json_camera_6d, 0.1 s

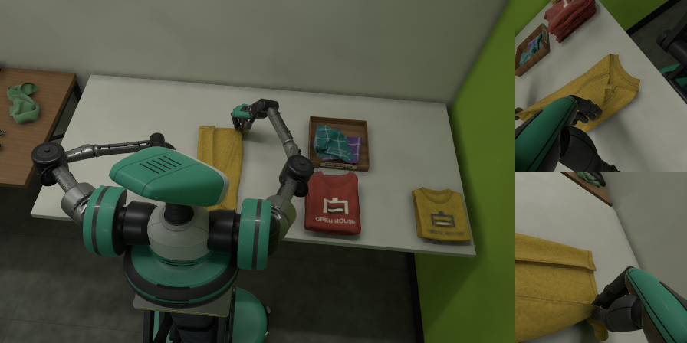R -75 -178 1830, -9 54 84, -83 -50 23, 0, tips 15 41 125, 21 52 126, 4 48 126, -12 47 122, -28 49 109. L -278 43 1655, -26 55 79, -97 -11 -24, 91, tips 15 6 124, 21 -100 126, 4 -99 125, -12 -100 122, -28 -99 105. Base. Camera 2262, 2 -57 -82
{"right": {"position": [-0.075, -0.178, 1.830], "rotation": [-0.544, 0.680, -0.492, -0.834, -0.502, 0.229], "gripper": 0.000, "thumb": [0.015, 0.041, 0.125], "index": [0.021, 0.052, 0.126], "middle": [0.004, 0.048, 0.126], "ring": [-0.012, 0.047, 0.122], "little": [-0.028, 0.049, 0.109]}, "left": {"position": [-0.278, 0.043, 1.655], "rotation": [0.047, 0.825, -0.563, -0.965, -0.108, -0.239], "gripper": 0.091, "thumb": [0.015, 0.006, 0.124], "index": [0.021, -0.100, 0.126], "middle": [0.004, -0.099, 0.125], "ring": [-0.012, -0.100, 0.122], "little": [-0.028, -0.099, 0.105]}, "base": [0.000, 0.000, 0.000]}

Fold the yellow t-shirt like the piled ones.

{"right": {"position": [-0.075, -0.178, 1.830], "rotation": [-0.551, 0.681, -0.482, -0.832, -0.494, 0.254], "gripper": 0.000, "thumb": [0.021, 0.082, 0.101], "index": [0.019, 0.027, 0.114], "middle": [0.006, 0.035, 0.119], "ring": [-0.012, 0.047, 0.122], "little": [-0.028, 0.050, 0.109]}, "left": {"position": [-0.279, 0.042, 1.654], "rotation": [0.056, 0.825, -0.563, -0.965, -0.101, -0.243], "gripper": 0.090, "thumb": [0.015, 0.006, 0.124], "index": [0.021, -0.100, 0.126], "middle": [0.004, -0.099, 0.125], "ring": [-0.012, -0.100, 0.122], "little": [-0.028, -0.099, 0.105]}, "base": [0.000, 0.000, 0.000]}
